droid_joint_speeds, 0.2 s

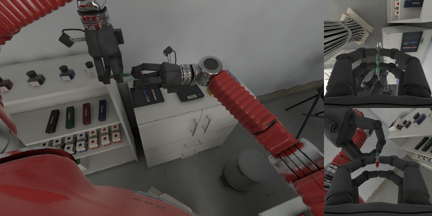R joints 57 -3 -64 76 131 -62 70, 338 275 1211, -59 80 -2, 49 34 -80, 3, tips 18 -10 131, 18 9 131, -18 6 129, -18 -6 129. L joints 80 74 -55 134 -75 109 98, 321 321 1214, 1 -1 -100, 79 61 0, 3, tips 19 10 130, 18 -9 130, -18 -10 130, -18 10 130. Torso joints 570. Camera 83 36 1489, 56 30 -77, 47 -88 0

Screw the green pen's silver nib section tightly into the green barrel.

[0.23, 0.15, -0.31, 0.13, 0.41, 0.25, 1.84, 1.00, 0.000, 0.000, 0.000, 0.000, 0.000, 0.000, 0.000, 0.000, 0.000, 0.000, 0.000, 0.000, -0.01, 0.00, -0.01, 0.00, -0.01, -0.01, 0.00, 1.00, 0.000, 0.000, 0.000, 0.000, 0.000, 0.000, 0.000, 0.000, 0.000, 0.000, 0.000, 0.000, 0.005]
